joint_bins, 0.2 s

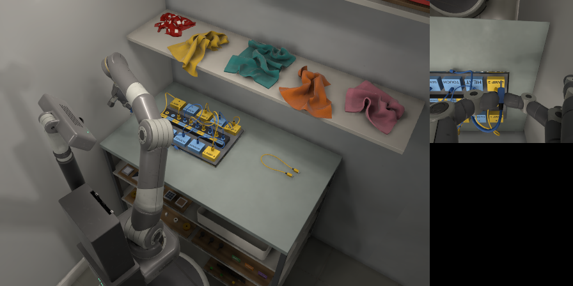R joints -13 24 67 81 -61 101 -55, 357 473 220, 15 6 -99, -21 98 2, 5, tips 0 -15 157, 30 107 171, 0 13 159, -30 104 173. Torso joints 532. Base. Camera -233 -691 1381, 46 48 -74, 73 -69 0

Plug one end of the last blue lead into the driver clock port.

122 119 125 111 125 152 114 0 128 128 128 128 128 128 128 128 128 128 128 128 128 128 128 128
